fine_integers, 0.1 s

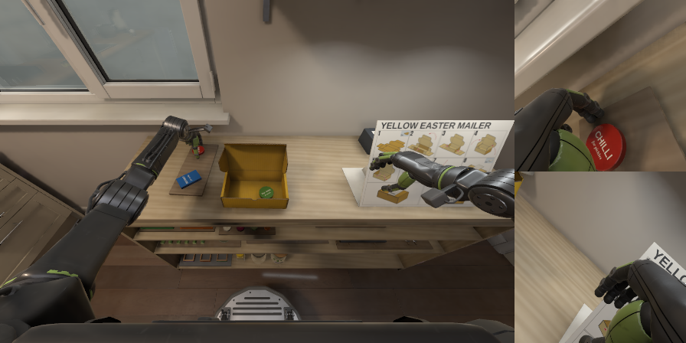R 419 -363 1019, 33 9 -94, 91 23 34, 50, tips 15 15 125, 21 80 125, 4 79 125, -13 80 121, -28 82 109. L 709 273 874, 1 0 -100, -99 -13 -1, 78, tips 15 0 124, 23 -93 126, 7 -93 125, -10 -40 66, -21 -39 59. Base. Head 0 49. Camera 101 -2 1408, 66 0 -75, 0 -100 0
41942,-36338,101857,17856,22921,4056,4971,1535,1468,12473,2120,7970,12511,421,7909,12482,-1283,8002,12147,-2777,8221,10934,70859,27325,87390,-23512,20655,-117,7767,1490,-28,12405,2337,-9262,12551,652,-9328,12515,-981,-4018,6587,-2146,-3936,5912,0,0,0,-11,8483

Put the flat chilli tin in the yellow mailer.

41949,-36329,101850,17860,22927,4044,4962,1540,1511,12471,2122,7966,12514,417,7952,12480,-1230,7952,12214,-2775,8258,10921,70834,27296,87336,-23529,20661,-108,7449,1499,-731,12406,2335,-8723,12550,651,-8746,12519,-981,-4017,6594,-2137,-3947,5849,1,-7,1,-20,8474
